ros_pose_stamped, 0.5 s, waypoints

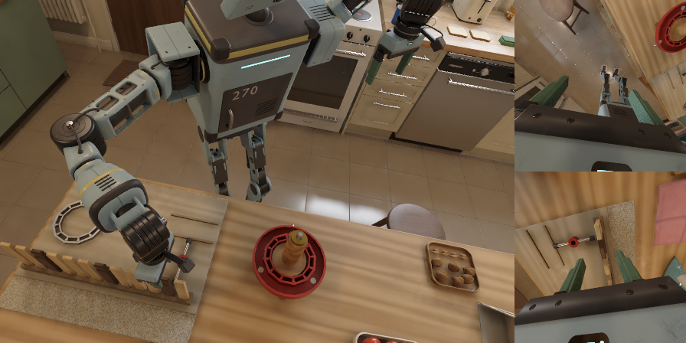R 480 -487 205, 0 0 -100, 77 -63 0, 56. L 352 251 495, 0 0 -100, 0 -100 0, 110. Base. Camera 799 -477 986, -49 36 -79, 50 86 9
right_pose: {position: {x: 0.4799, y: -0.4869, z: 0.2049}, orientation: {x: -0.904, y: -0.428, z: -0.002, w: 0.001}}
right_gripper: {position: 0.0561}
left_pose: {position: {x: 0.3517, y: 0.2507, z: 0.4949}, orientation: {x: 1.000, y: 0.001, z: 0.000, w: 0.000}}
left_gripper: {position: 0.1100}
base: {forward: 0.0000, left: 0.0000, turn_left: 0.000}

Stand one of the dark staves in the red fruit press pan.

right_pose: {position: {x: 0.4816, y: -0.4925, z: 0.1653}, orientation: {x: -0.905, y: -0.425, z: -0.002, w: 0.001}}
right_gripper: {position: 0.0301}
left_pose: {position: {x: 0.3518, y: 0.2507, z: 0.4948}, orientation: {x: 1.000, y: 0.001, z: 0.000, w: 0.000}}
